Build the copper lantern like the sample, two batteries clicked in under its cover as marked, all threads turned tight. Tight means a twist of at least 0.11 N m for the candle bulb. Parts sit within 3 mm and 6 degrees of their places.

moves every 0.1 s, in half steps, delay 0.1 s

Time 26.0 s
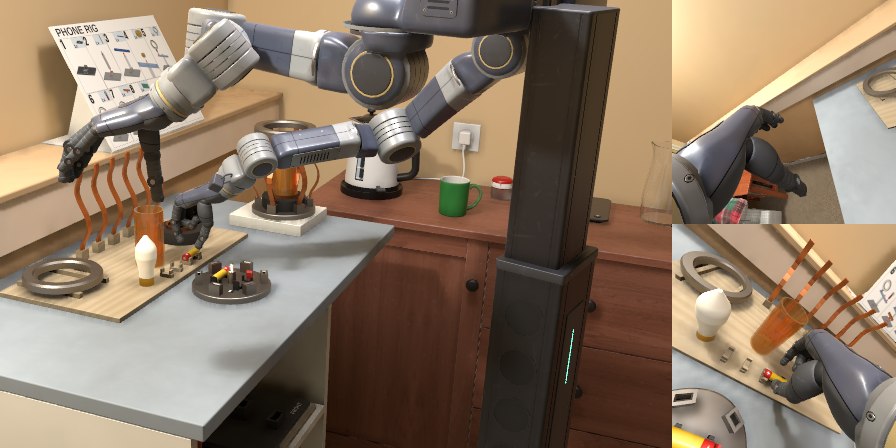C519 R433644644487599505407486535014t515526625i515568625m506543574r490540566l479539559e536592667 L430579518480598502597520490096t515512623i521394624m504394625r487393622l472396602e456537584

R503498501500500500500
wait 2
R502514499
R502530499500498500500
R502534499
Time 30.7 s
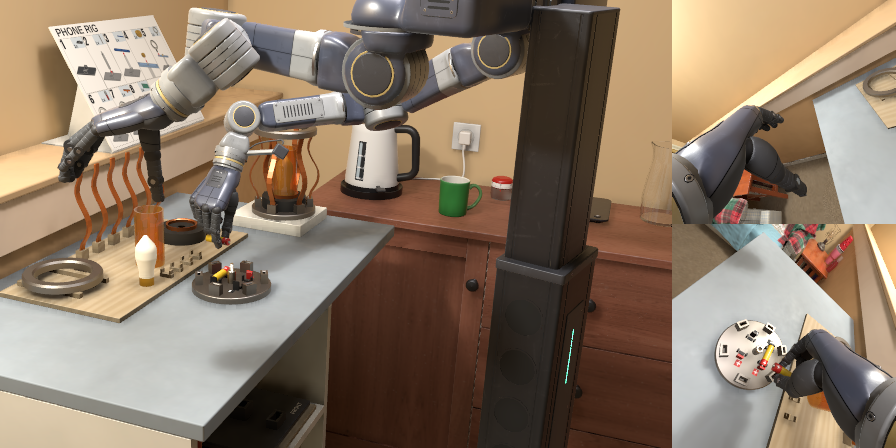C519 R452638628502599514465513407001t515536624i516560626m506545563r490543556l478542551e529577676 L431579518480598502597520490096t515512623i521394624m504394625r487393622l472396602e456537584

R524502484513436496500m500500502e464478465
R524502484510434499500i501493498e470484466
R522502484511434501500e474486466
R524504484509434503500e478488469
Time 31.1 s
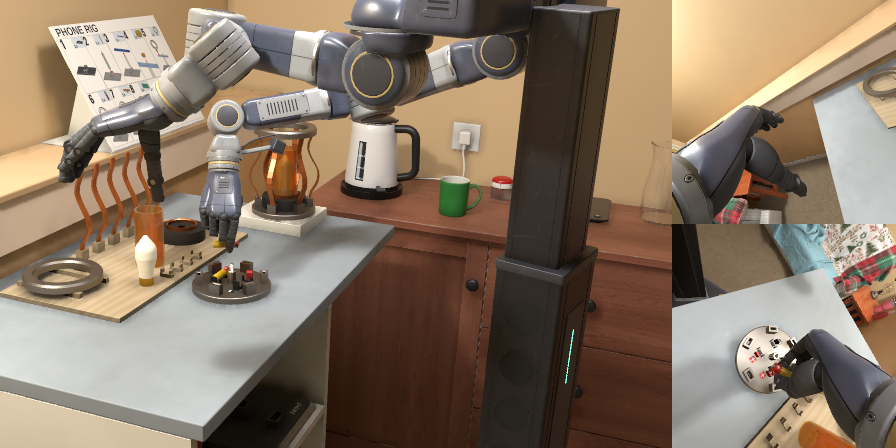C519 R456638625495597522514523404002t515536624i516559626m506545565r490543557l478541552e522572669 L431579518480598502597520490096t515512623i521394624m504394625r487393622l472396602e456537584

R524504482508434506500e481492475
R522504484508434506500e484492478
R523506486508434506500e488494481
R523508486506434506500e491496484
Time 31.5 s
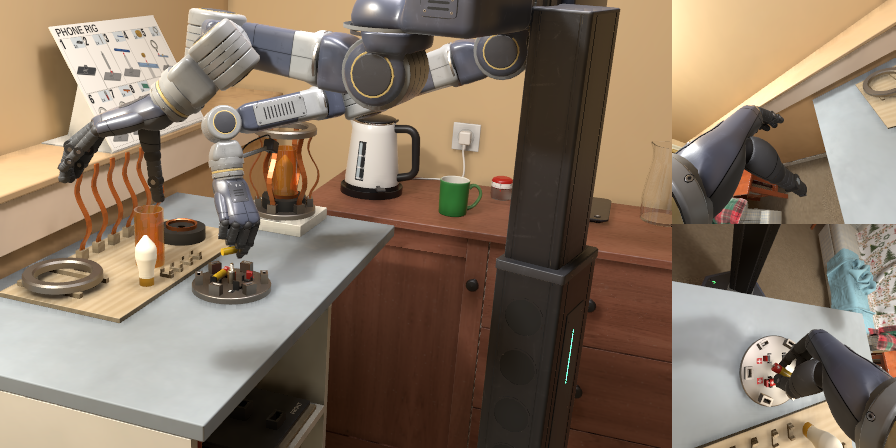C519 R460640621479595522558530425002t515536624i516559626m506545565r490543557l478541552e518570664 L431579518480598502597520490096t515512623i521394624m504394625r487393622l472396602e456537584

R523510486504436505500e494498487
R521514487504444505500
R516518491502456506500
R511522494501476502500
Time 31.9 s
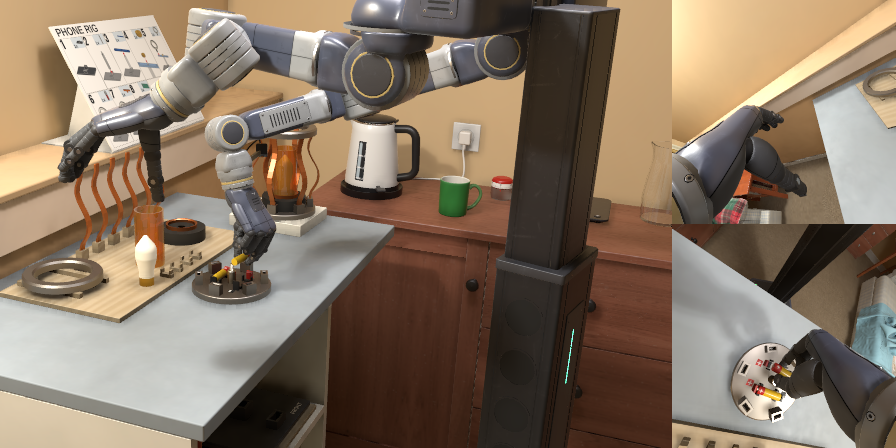C519 R463642618467593513584536459002t515536624i516559626m506545565r490543557l478541552e517570661 L431579518480598502597520490096t515512623i521394624m504394625r487393622l472396602e456537584

R506522500500492500500
R503514501
hold
hold
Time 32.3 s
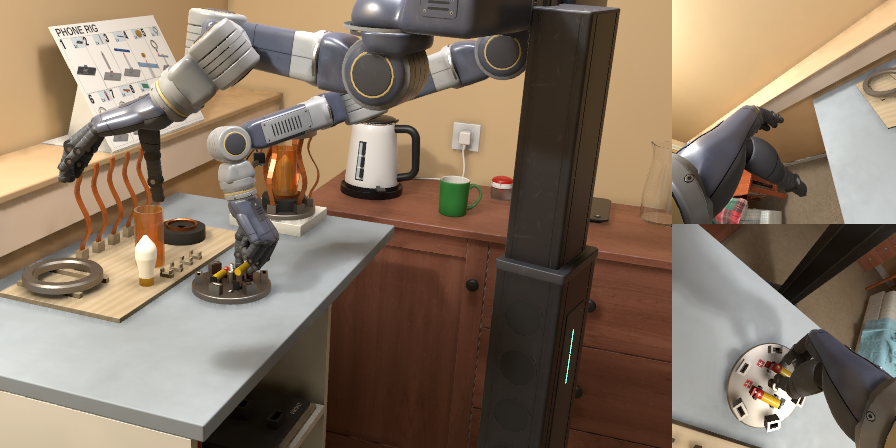C519 R464646617465593510587536465002t515536624i516559626m506545565r490543557l478541552e517572660 L431579518480598502597520490096t515512623i521394624m504394625r487393622l472396602e456537584

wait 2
R504504499
R503510497498498501500
R501516497
R502518499
